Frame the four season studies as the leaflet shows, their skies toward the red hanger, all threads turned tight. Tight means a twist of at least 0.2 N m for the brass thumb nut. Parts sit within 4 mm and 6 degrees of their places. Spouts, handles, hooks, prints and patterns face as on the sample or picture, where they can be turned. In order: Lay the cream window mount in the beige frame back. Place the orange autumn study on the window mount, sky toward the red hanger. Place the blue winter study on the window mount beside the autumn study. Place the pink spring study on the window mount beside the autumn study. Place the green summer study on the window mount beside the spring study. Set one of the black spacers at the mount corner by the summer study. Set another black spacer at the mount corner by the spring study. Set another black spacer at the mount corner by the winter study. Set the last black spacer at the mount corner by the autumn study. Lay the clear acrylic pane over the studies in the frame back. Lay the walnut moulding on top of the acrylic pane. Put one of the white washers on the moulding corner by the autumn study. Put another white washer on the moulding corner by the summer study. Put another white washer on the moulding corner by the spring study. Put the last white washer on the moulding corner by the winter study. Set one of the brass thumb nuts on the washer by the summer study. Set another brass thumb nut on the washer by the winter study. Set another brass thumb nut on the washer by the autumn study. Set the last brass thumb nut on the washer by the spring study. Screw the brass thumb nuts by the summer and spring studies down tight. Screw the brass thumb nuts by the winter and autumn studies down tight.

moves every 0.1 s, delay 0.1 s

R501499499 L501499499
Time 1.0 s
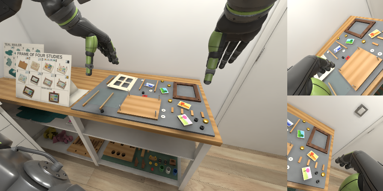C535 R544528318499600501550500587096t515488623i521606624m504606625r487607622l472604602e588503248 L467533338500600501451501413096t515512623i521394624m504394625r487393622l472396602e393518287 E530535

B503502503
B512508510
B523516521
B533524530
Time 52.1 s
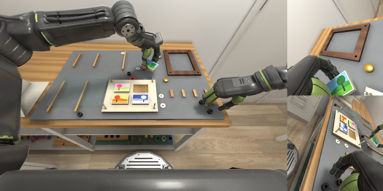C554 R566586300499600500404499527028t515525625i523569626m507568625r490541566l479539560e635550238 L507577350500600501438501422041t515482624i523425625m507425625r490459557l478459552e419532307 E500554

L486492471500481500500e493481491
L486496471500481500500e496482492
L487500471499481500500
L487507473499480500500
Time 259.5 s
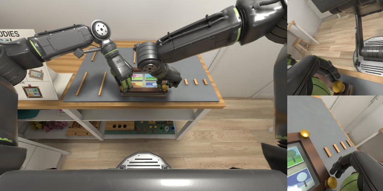C554 R524594331500600500587500550030t516525624i524569625m506569625r490543559l478542553e570515305 L476595331500600500429500571030t515476624i524431625m506430625r490458558l478459552e406546302 E500554

R501500498500450501500r500499504l500500503e541499485 L500499498500448500500m500501500e466490473
R501500498499450501500r500498503l500500502 L500499499500449500500r500501504l501500504
R501499498499454501500r500500502l500500502e544506481 L501499498500455500500l501500502e481479479
R501499499500460501500r500500502 L501499498500460500500r500500502
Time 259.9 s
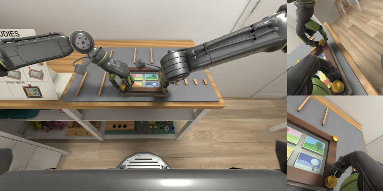C554 R525594331500600500528500596030t515524624i524570625m506570625r490540564l479540558e587515299 L476595331499600500400499502030t515476624i524430625m506430625r490460564l479461558e392542291 E500554

R501500499500463501500 L501498499500463500500l500500501
R501500499500465501500l500499501e530509482 L501499499500465500500e499479493
R501499499500466500500 L501499498500466500500e502488498
R501499499500466500500e517501485 L501499498500466500500e503498503
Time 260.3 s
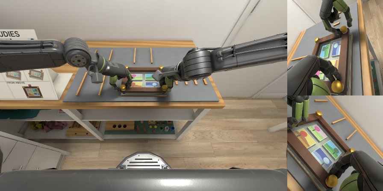C554 R525594331500600500466500594030t515524624i524570625m506570625r490540566l479539560e602519291 L476595330500600500418499443030t515476624i524430625m506431625r490460566l478461560e389532286 E500554

R501499499499467501500 L500499499500466500500
R501499500499468501500 L500499500501467500500
R500499500500469501500 L501499500501468501500
R499499500501469501500e511524501 L501499500500469501500
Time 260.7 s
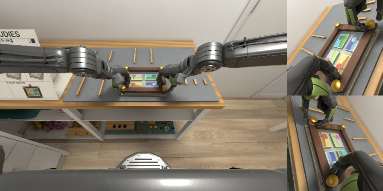C554 R525594331500600499427501568030t515524624i524570625m506570625r490540566l478539560e608520286 L476595330500600500454500411030t515476624i524430625m506431625r490460566l478461560e391532289 E500554

R499499500501468500500e513538505 L500499500500468500500
R500499499500467500500e508544509 L500499499500468500500
R500499499500463500500e500544513 L501499499500464501500
R501499499500457500500 L501499499500457501500e542491523
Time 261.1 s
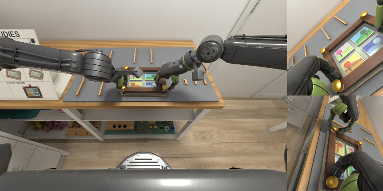C554 R525594331500600500404500527030t515524624i524570625m506570625r490540566l478539560e612533288 L476595330500600500499500400030t515476624i524430625m506431625r490460566l478461560e400529295 E500554

R500500500500451501500 L500499500500452500500
R499498500500449501500 L500499500500450500500e545495519
R498499500500448500500 L500500499500449501500e548484513
R499498500500448500500 L500499499500449501500e548476506
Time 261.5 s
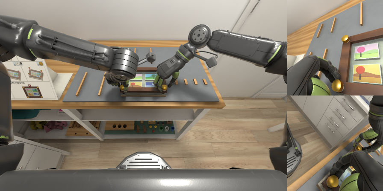C554 R525594331500600500409500458030t515524624i524570625m506570625r490540566l478539560e605544297 L477595330501600500565499424030t515476624i524430625m506431625r490460566l478461560e417526304 E500554

R499499499500448500500t500503500i499498500m500499500 L499498500501448501500t500498500i499502500m500502500e540485504
R499499499500449500500t501510498i499495499m500496499r500500498l501501498 L499498500501448501500t501492498i499505499m500505498r500500498l501500498e531495504
R499499499500454500500t500505500i500489500m500490500r499500500l501500500 L500499499500454500500t500491500i500511500m500507500r501500500l501500500e525496502
R499499500500463499500t500504500i500496500 L500499499500464500500t500492501i500504500m500504500e520493499
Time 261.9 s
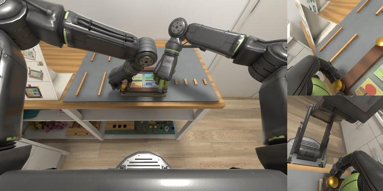C554 R525594331499600500463499407023t515529624i523566625m506567625r490540565l479539559e588546307 L477595330500600500599500489023t516471623i523433625m506434624r490460565l479461559e435520307 E500554

R500499499501476499500t500499500i500501500m500501500r500500501l500500501 L499498499500476500500t500503501i500499500m500499501r500500501l500500501e516488496
R501499500501489499500t500508498i499499499m500500498r500500499l500500499 L500499499500489500500t502495498i499501498m500502498r499500499l500500499
Rt501516495i499494498m500496497r500500497l500500497 Lt503487495i498506498m499506497r500500497l500500497
Rt501514496i499494498 Lt503481493i498509497m499508496r500500497
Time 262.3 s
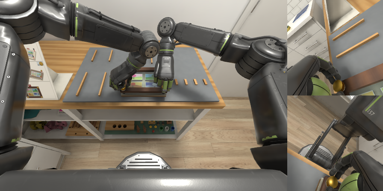C554 R525594331500600500492500400021t515530624i523565625m506566625r490540565l479539559e580545310 L477595330500600500598500519021t515470624i524434625m506435625r490460566l479461559e442516306 E500554

Rt501514496i499493498m500492497r500500497l501500497 Lt502483494r500500497l501500497
R500499498501506500500r500500497l501501497 L499499499500507500500t502482494i499511497m500509497r500500497l501499497
R500499498501517500500t501514496 L499499499500517500500r500500497
R500500499500531500500i499493498r500500497l500501498 L499499499500530499500m500508498r500500497l500500498
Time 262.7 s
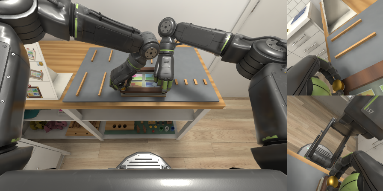C554 R525594331500600500489500401019t515531624i523564625m507566625r490540562l479539556e580545310 L477595330500600500599500515018t515469623i523435625m506436624r490460562l479461556e442516305 E500554

R500500499500542500500t502515495m499492497r500501497l500500498 L499499499500542499500r500500497l500500498e486488493
R500500498500549500500t502516495l500500498 L499499499500549500500
R500500498501552500500t503518494i499492498m499491497r500501497l500501498e540497478 L499499499500551500500
R500500499500551500500t503519494m500490497 L499499499500551499500r500499498l500499499
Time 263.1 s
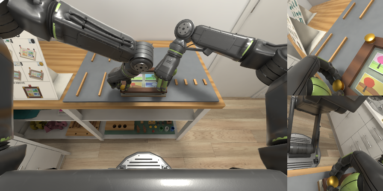C554 R525595331500600500430500429018t515531624i524563625m506565624r490541558l479540553e593547305 L477595330500600500587500450018t516469623i524436625m506437624r490460559l479460553e435512303 E500554

R499500499500551500500i499491498r500501498l500501499e536492473 L499499499500551499500e461496487
R499500499500550500500l500501499 L499499499500550500500
R500500498501548500500i498491497r500501499e525483475 L500499499500547500500r499499499l500499499
R500500499501544500500 L500500499500543499500
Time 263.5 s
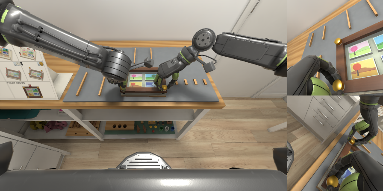C554 R525594331500600500400500496018t515532624i524563625m506565625r490542556l478541551e608543294 L476595330500600500530500405018t516469623i524436625m506437625r491459557l479459552e419511298 E500554

R500500499500540500500e509477486 L500500499500540499500e462508482
R500500499500537500500 L500499499500537500500r500498499
R500500499500536500500 L500499499500536500500
R500500499500536499500e496492501 L500500499499535499500e477505485
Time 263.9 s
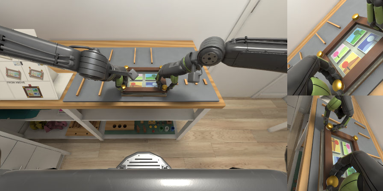C554 R525594331500600500414500551018t516532624i524564625m506565625r490542556l478542551e613534287 L476595331499600500473500404018t516469623i524436625m506437625r490458556l478458551e404514291 E500554

R500500499500536499500e494501507 L500500498499535499500e487496487
R501500500500535500500 L500499498500534500500
R501499500500533500500 L501499498500532500500e489509496
R501500500500530499500 L501499499500529499500e483528501
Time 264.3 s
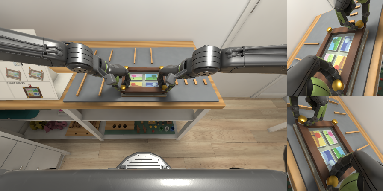C554 R525595331500600500450500586018t516532624i524564625m506565625r490542556l478542551e611533289 L476595330499600500430499429017t516469623i524435625m506437625r490457556l478458551e397514285 E500554

R500500500501529499500 L501499500500529499500e482540505
R500499500501532500500 L501499499500532499500e486547508
R501499500500536500500 L502499499500536500500e492550511
R501499500500539500500 L501499499500540500500e503546516
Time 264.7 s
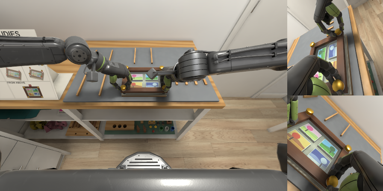C554 R525595331500600500493500600018t516531624i524564625m506565625r490542556l478542551e603530296 L476595331500600500406500467017t516469623i524436625m506437625r490457556l478458551e391529287 E500554

R501499500500545499500 L501499499500545499500
R501499500500549499500e454496522 L501499499500549499500
R501499500500551499500e453488516 L501499499500551499500
R501499500501552499500e451475508 L501499499500552500500
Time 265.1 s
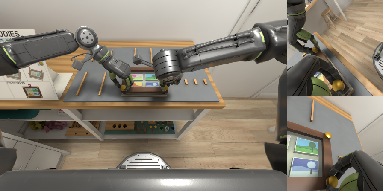C554 R525595331500600500549500587018t516531624i524563625m506564625r490542556l478542551e587528305 L476595331500600500403500523017t516469623i524435625m506437625r490457556l478458551e395543294 E500554

R501499500501552499500e453471502 L501499499501552500500
R502498500501549499500t500514496i499494499m500494498r500501500e463482501 L501498499501549500500t500487496i499508498m500505498
R502498500500541500500t500504499i500498500m500498500r500501500 L500498499500541500500t500496499i500502499m500502499
R501499500500528500500t500499500i500501500m500501500r500499500 L500498499500528501500t500501500i500499500m500499500
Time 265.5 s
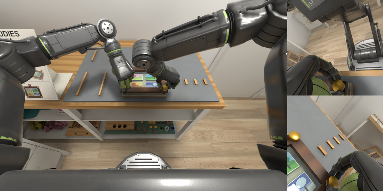C554 R524594331501600501597499524019t515531624i524563625m506565625r490543556l478542551e568519307 L477595331501600500452500588018t516469623i524435625m506436625r490457556l478458551e411546305 E500554

R501499499500504500500t501497500i500504500m500503500r500499500 L500499499500504501500t500504500i500497500m500497500
R501499498499481501500t501497500i500505500m500504500 L500499498500480501500i500497500m500497500
R501499498499463501500m500503500e517491493 L499499498500462500500e470498486
R500500498499453501500i500501500 L499499499500453500500t500502500m500498500r500501502l500501501
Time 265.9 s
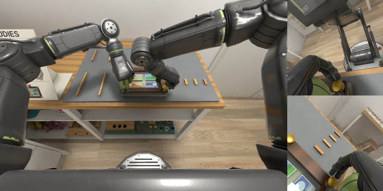C554 R524595331500600500596500528026t516526624i524567625m506568625r490542556l478542551e566519307 L476595330500600500447500585025t516472623i524432625m505433625r490457556l478458551e413546306 E500554

R500499498500450501500 L500498499500449500500t500502501r500502504l500501503
R501499499500449501500t500499500i500501500r500499502l500499501e536495487 L501499498501448500500t500503501m501498500r500501503l500501503e462493473
R501500499499449500500r500499506l500499503 L500499498501449500500r500501506l501501506
R501499498499450500500l500499503 L500499499500450500500r500501505e474483475
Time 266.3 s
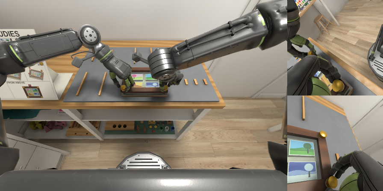C554 R525595331500600500551500586028t516526624i524568625m506569625r490541557l478541552e579516302 L476595331499600500404499527029t515475624i524431625m506431625r490459559l478460554e398545296 E500554

R501500498500456501500t499499500l501498506 L501499499500455500500r500500504l500500503
R501499499500461501500m500501500r500500502e538508481 L501498498500460500500r500500502l500500502e490476485
R501499499500464501500r500500502l500500503 L501498498500463500500r500500502
R501499499500465501500l500500502 L500499499500465500500
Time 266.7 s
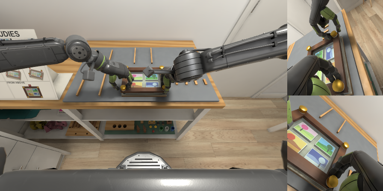C554 R524594331500600500489500599029t515525624i524569625m506569625r490541563l479539558e597518295 L476595330499600500407499464029t515475624i524431625m506431625r490459564l478460558e389536288 E500554

R501500499499465500500r500500502e524507483 L500500498500466500500e501493499
R501500500499466500500r500500502e516498485 L501499498500466500500r500500501
R500499500500468501500 L501499500500467500500
R500499499500469501500 L500498501501468500500
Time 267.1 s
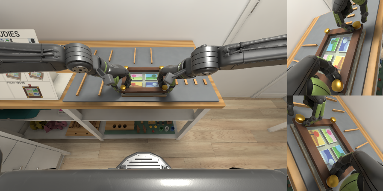C554 R525595331501600499442501582029t515525624i524569625m506570625r490541565l478539559e606520288 L476595330500600500436500423029t515475624i524431625m506431625r490460566l478460559e389531287 E500554

R500499499500469501500e509512497 L500499500500468500500
R500499500501468501500e511526501 L501499499500468501500
R500499500501467501500e511538505 L501499499500468501500
R500499499500467500500e506543509 L501499499500467500500
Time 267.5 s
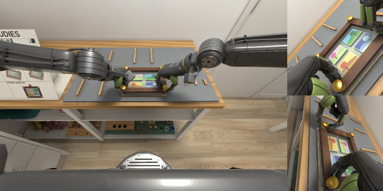C554 R525595331500600500412500548029t515525624i524569625m506570625r490541565l478539559e611526287 L476595330500600500477500403029t515475624i524431625m506431625r490460566l478460559e396529292 E500554

R500499499500462500500e499543513 L501499499500462500500
R500499499500455500500 L500500499500456501500
R500499500500450500500 L500499500500451501500
R499499500500449501500 L500499500500450501500
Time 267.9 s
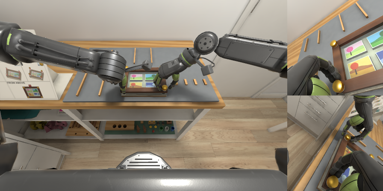C554 R525595331500600500400500490029t515525624i524569625m506570625r490541565l478539559e610543292 L476595330500600500536500407029t515475624i524431625m506431625r490460566l478460559e409526301 E500554

R498499499500448501500 L500499499500449501500e546488512
R499499499500448500500t500502500i500498500m500497500e460503527 L500499499500449501500t500498500i500502500m500502500e547474504
R499498499500448500500t500504499i499498500m500498499 L499498500501448501500t500496500i499502500e539483503
R499498500500449500500t500501500i500499500m500499500 L499498500501448500500t500499500i500501500m500501500e529498505
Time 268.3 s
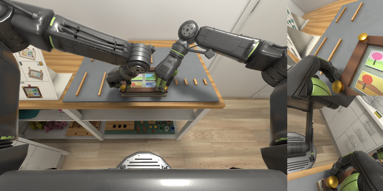C554 R525595331499600500434499425028t515526624i524568625m506568625r490541565l478539559e596547303 L477595330500600500590500456028t515475624i524432625m506431625r490460566l478460559e429521306 E500554

R499499500500455499500t500504500i500495500m500495500 L499500500500455500500t500495500i500505500m500505500e522499503
R499499500501465499500m500496500 L499500499500465500500e521490498
R500499499501478499500t500504500i500495500m500495500 L500498499501479500500i500505500m500505500e517486495
Rt500499500i499499500m500499500 L500498499501492500500t500501500i500505500m500505500
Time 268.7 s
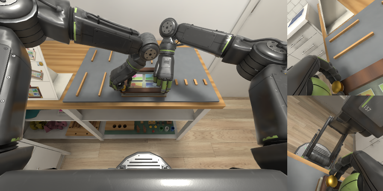C554 R524595331499600500488500401021t515529624i524565626m506565625r490541565l478539559e581546310 L477595330500600500599500515021t515472625i524436625m506435625r490460566l478460559e440519306 E500554

Rt500508498i499495499m500496499r500500499 Lt501494498i499503499m500503499
R500499500500500500500t501516495i499492497m500493497r500500497l501500497 Lt502485496i498506498m499506497r500500497l501500498
Rt501515496 Lt502480494i498507497m499507496
Rt501514496i499492498m499492497r500500497 Lt502484495i499506498m500506497r500500497l501500497
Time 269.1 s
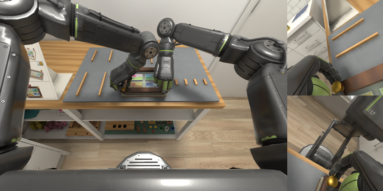C554 R525595331500600500492500400019t515530624i524564626m506564626r490541564l479539559e580546310 L477595330500600500598500518019t515472624i524438625m506437625r490460566l479460559e441516306 E500554

R500498499501509500500t501514496i498491498r500500497l501501498 L500498499500508500500t502484496i499507498r500500497
R500498499501520500500t502515496m499492497l501501498 L500498498500520500500m500507498r500500497l500500498
R501499499500533500500t502513496r499500497l500500498 L499498498500533500500r500500497l500500498
R500499498500544500500t503514496l500500498e534500485 L499499498499544500500e486487492
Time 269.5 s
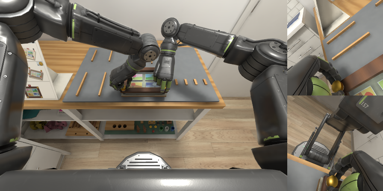C554 R525595331500600500472500404018t514531624i524564626m506563625r491541560l480540555e583547309 L477595330500600500600500498018t516470624i524437625m506437625r490460561l479460555e441516305 E500554

R500499498500550500500t503516495i499490497m500491497r500501497l500500498 L499499498499549500500t500485495r500500497l500499498
R500499498501551500500t503519494m500491496l500501498 L499499498500550499500t499483495i499508498m500507497l500499498
R500499498500552500500t503520493i498489496m500490496r500501498e539495474 L498499499500551499500t499481494i499510497m500508497r500499497l500499498
R500499498500552500500r499501498l500501499 L498499499500551499500t499479493i498511496m500509496l500499498
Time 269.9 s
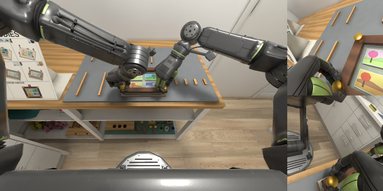C554 R525595331500600500416500446017t514531624i524563626m506563625r490541558l479540552e598547301 L477595330500600500574500433017t517470624i524437625m506437625r490460558l479459553e432511302 E500554

R500500498500550500500l500501499 L498499498500549500500e457500485
R499499498501547500500r500501499e522482477 L498499498500546500500r499499499
R499499498501544499500 L498499499499543499500
R499499498501539500500e508478487 L498499499499539499500e461509482
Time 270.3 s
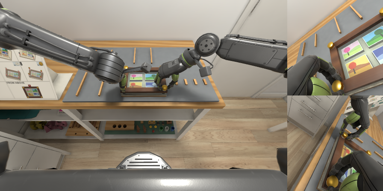C554 R525595331500600500401500516017t514531624i524563625m506563625r490542556l478541551e611541291 L477595330499600500511500401017t517469624i524437625m506437625r490459556l478458551e415511296 E500554

R499499498500536500500 L498499499500536499500t498480493r500498499
R500499498500535500500t504517495i499491498m500492497r500501500 L498499499500535499500
R499499498500536499500t504514496i499492498m500493497e497497503 L498499499499535499500e478503485
R499499498500536499500t504517495i499491497m500492497 L497499499499535499500e488495486
